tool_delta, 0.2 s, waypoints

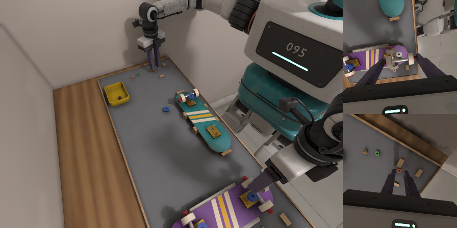R -99 542 739, 0 100 1, 69 0 72, 27. L 244 445 135, 0 100 0, 90 0 43, 104. Base. Camera 588, -2 79 61, 100 2 0

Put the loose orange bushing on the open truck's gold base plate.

R498497516501499500500 L500500500500500500460 B500500500
